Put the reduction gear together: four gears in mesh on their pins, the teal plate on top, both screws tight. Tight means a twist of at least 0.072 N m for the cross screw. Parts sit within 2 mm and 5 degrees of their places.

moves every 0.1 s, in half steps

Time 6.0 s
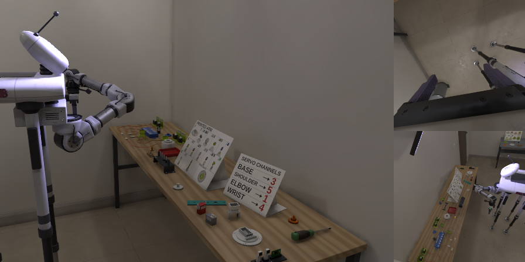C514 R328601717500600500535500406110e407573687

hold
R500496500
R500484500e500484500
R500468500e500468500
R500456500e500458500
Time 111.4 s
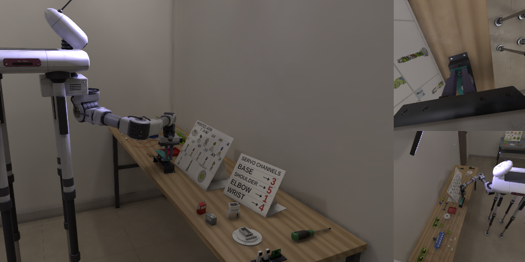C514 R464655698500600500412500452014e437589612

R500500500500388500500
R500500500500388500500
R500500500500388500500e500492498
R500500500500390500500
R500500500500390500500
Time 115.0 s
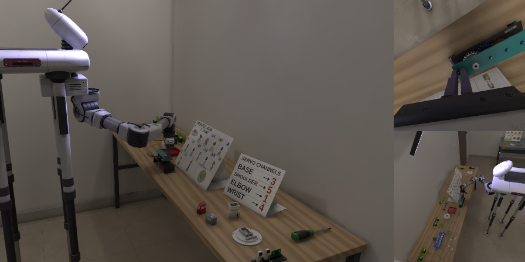C514 R464655698500600500482500598008e436598612

R502500500500612500500
R502500500500612500500e494528503
R502500500500614500500
R502500500500614500500
R502500500498612500500
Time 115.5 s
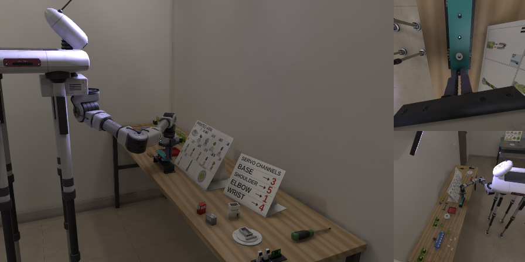C514 R464655698499600500584500554008e435605613

R502500500500612500500e493532507
R502500500500606498515
R502500500500566500506
R502500500500522500500
R500500500
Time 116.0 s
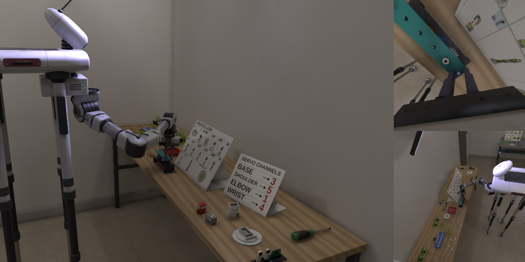C514 R465655698500600500600500496023e433610614

hold
R500500500500500500500
R500500500
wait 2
R500500500500452500500
R500500500500404500500
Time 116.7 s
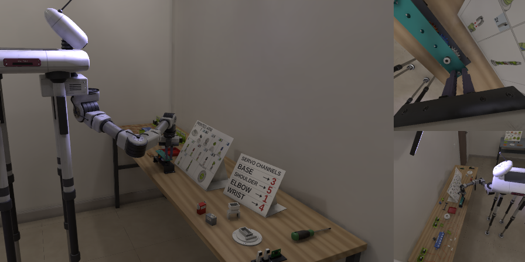C514 R464655698500600500599500510014e434609614

R500500500500388500500
R500500500500388500500e505476495
R500500500500388500500
R500500500500388500500
R500500500500388500500
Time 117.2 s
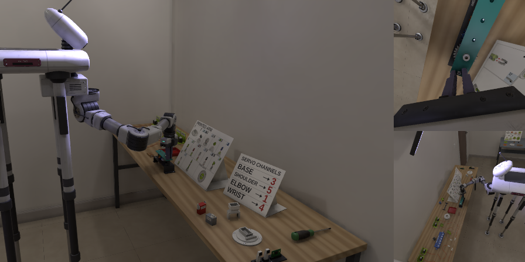C514 R464655698500600500539501592014e436601613

R500500500500386500500e504480498
R500500500500386500500
R500500500500388500500
R500500500500388500500
R500500500500388500500e502484498
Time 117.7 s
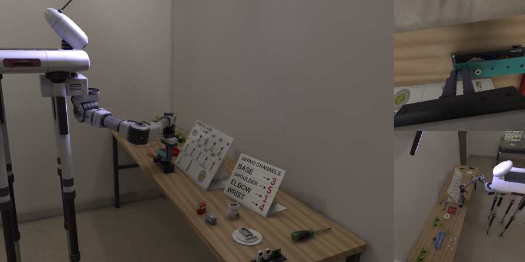C514 R464655698500600499438501579014e437595613

R500498500500388500500
R500500500500386502500
R500500500500386502500
R500500498500388500500e500490498
R500500500502388500500
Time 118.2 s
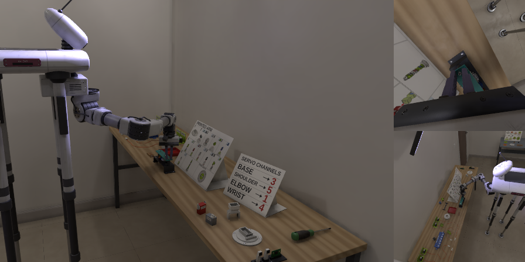C514 R464655698500600499400500494014e437590612

R500500500500388500500
R500500500500388500500
R500500500500386500500e500490498
R500500500500386500500
R500500500500388500500
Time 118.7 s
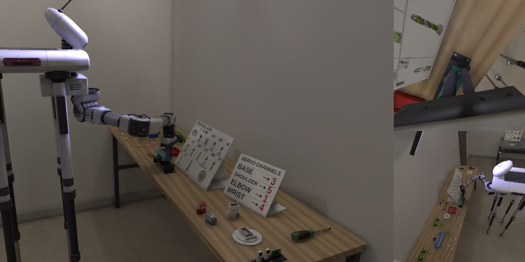C514 R464655698501600500457501410014e438586612

R500500500500388500500
R500500500500388500500e502490504
R500500500500388500500
R500498500500394500486
R500498500500434500500
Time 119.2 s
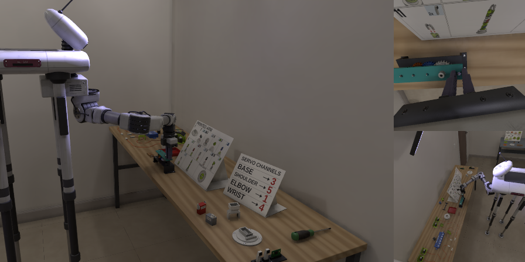C514 R464655698500600501565500424014e438583612

hold
R500502500498496500500
hold
hold
hold
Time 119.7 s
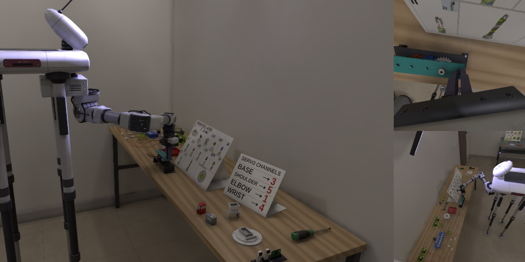C514 R464655698500600500572500431007e438582613

hold
R502502498500548500500e498514498
R502502498500596500500
R502502498500614500500
R502502500500614500500
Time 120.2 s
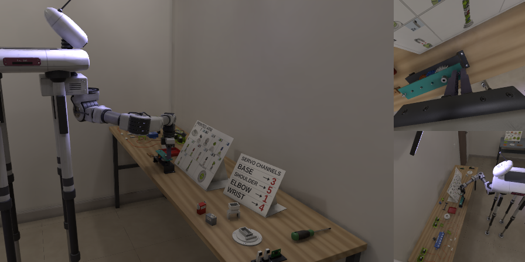C514 R464655698500600500514500401007e438584613

R502502500500614500500
R502502498500614498500e498516498
R502502498500614498500
R502502498500614500500
R502502498500616500500
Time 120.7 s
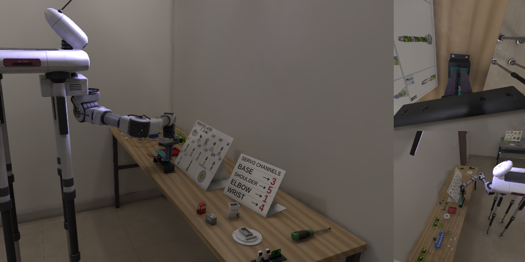C514 R464655698500600500420500440007e438588612

R502502498500616500500e498520502
R502502500500614500500
R502502498500614500500
R502502498500614500500
R502502498500614500500e496524500
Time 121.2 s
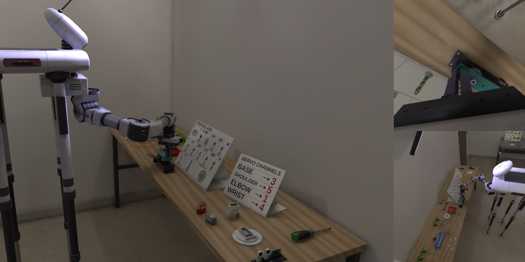C514 R464655698500600500409500541007e437592612

R502502498498614500500
R502502500498614500500
R502502500498614498500
R502502500500614498500e494526499
R502502498500614500500
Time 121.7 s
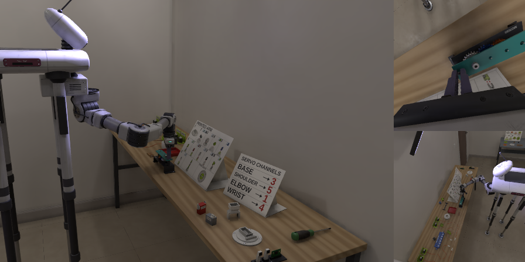C514 R464655698500600500492500600007e436598613

R502502498500614500500
R502502500500614500500
R502502500500614500500
R502502500500614500500e495528505
R502502500500614500500
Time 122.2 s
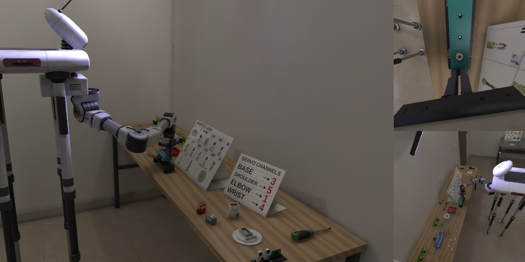C514 R464655698499600500584500555007e435604613

R502502500500614500500
R502502500500606500514e493532507
R502502500500566500507
hold
hold
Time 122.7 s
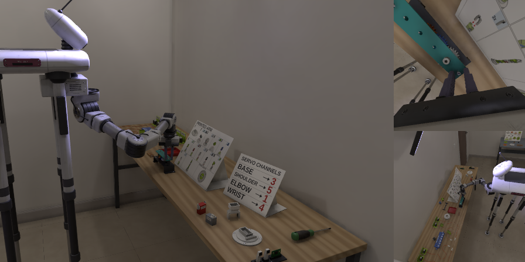C514 R464655698500600501600500497021e433610614

R500500500500500500500
hold
hold
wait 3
R500500500500452500500
R500500500500406500500
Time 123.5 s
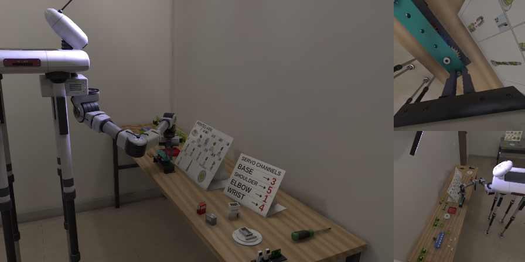C514 R464655698500600501599500511014e434609614

R500500500500390500500
R500500500500388500500
R500500500500386500500e506476499
R500500500500386500500
R500500500500388500500
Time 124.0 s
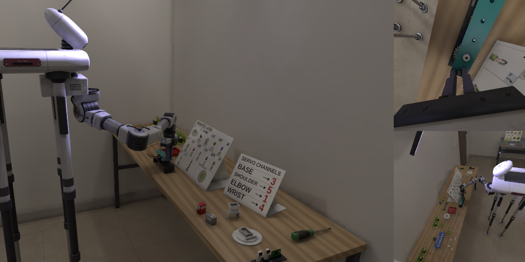C514 R464655698499600500539501592014e436601613

R500500500500388500500
R500500498500388500500e501482494
R500500500502388500500
R500500500500386500500
R500500500500386500500
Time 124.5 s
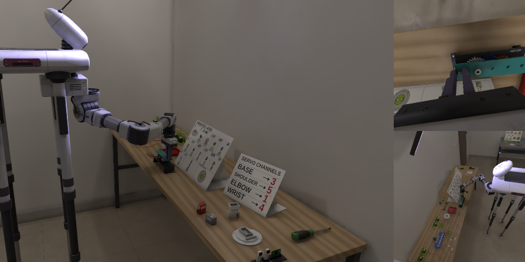C514 R464655698500600499438500579014e437595613

R500500500500388500500e502486500
R500500500500388500500
R500500500500388500500
R500500500500388500500
R500500500500386500500e500492498
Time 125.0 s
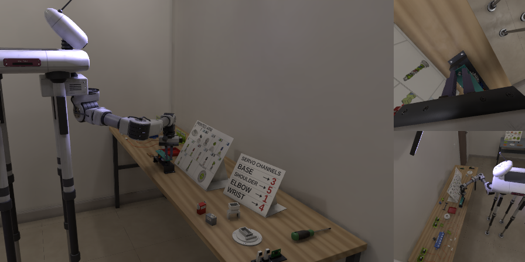C514 R464655698501600500401501484014e437589612

R500500500500386500500
R500500500500388502500
R500500500500388502500
R500500500500388500500
R500498500500388500500e500494498
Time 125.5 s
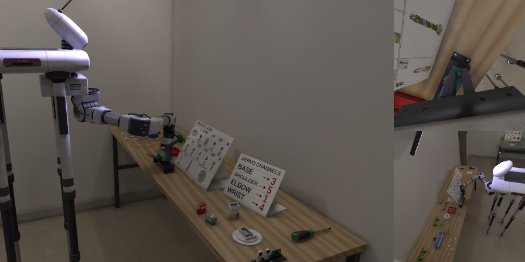C514 R464656698500600500456500410014e438586612

R500498500500386500500
R500500500500386500500
R500500500500388500500
R500500500500396500486
R500500500500434500500
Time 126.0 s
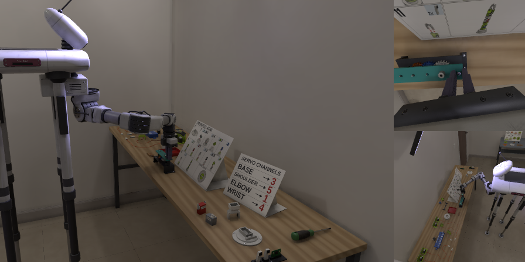C514 R464655698500600500564500423014e438583613

hold
hold
R502500500500500500500
hold
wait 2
R502500500500548500500e498512496
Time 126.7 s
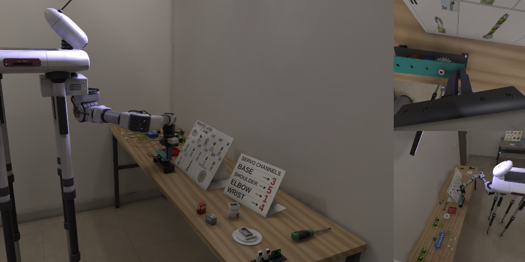C514 R464655698500600501572501431008e438582613

R502500500500596500500
R502500500500612500500
R502500500500612500500
R502500498500614498500
R502500498500614498500e498516498
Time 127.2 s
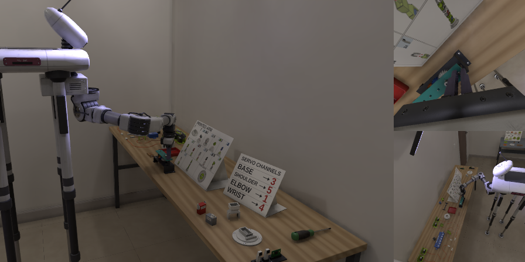C514 R464655698500600501482501402008e438585612

R502500498500614500500
R502500500500614500500
R502500498500614500500
R502500498500614500500e498516500
R502500498500614500500
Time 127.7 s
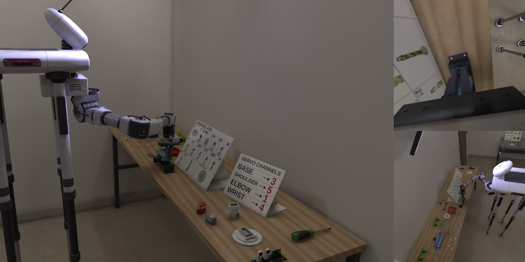C514 R464655698500600500409500459008e437589612

R502500498498614500500
R502500498498612500500e498518500
R502500498500612500500
R502500498500614498500
R502500498500614498500
